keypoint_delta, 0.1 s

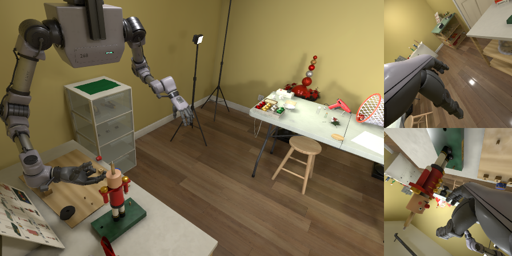R -341 654 715, 84 -52 15, 47 84 26, 71, tips 15 4 124, 25 91 125, 5 91 125, -11 40 66, -27 38 60. L -18 659 1182, 15 99 1, -64 9 76, 96, tips 15 12 123, 26 -105 124, 5 -106 125, -16 -106 122, -40 -102 103. Base. Camera 898, 4 51 86, 100 -7 0

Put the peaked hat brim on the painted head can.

R496503480490507569496521527t500499500i500499500m500500500r500501501l500500500 L500500500 B500500500
